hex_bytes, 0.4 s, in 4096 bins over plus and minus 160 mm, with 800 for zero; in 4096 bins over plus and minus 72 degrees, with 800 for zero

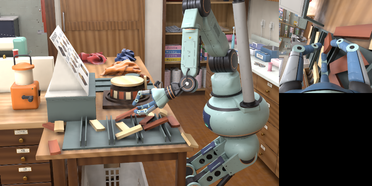R -12 556 1553, -88 46 11, 45 89 -7, 30, tips 0 -19 144, 25 10 146, -23 7 145. Base. Camera 633, 0 30 95, 100 0 0

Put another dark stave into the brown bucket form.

8165F788A57A80680ED568007B082985285C84376F867858800800800
